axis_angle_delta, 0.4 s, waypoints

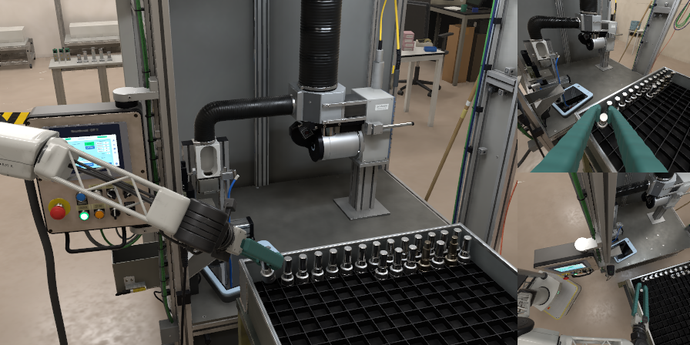R 943 590 929, -3 75 -66, 100 3 -1, 19. Camera 1518 -487 1767, -44 79 -43, 87 48 0

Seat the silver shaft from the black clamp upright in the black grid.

position: -0.7 3.6 -2.7; rotation: 0.17 0.01 0.99 14.8; gripper: 0.0
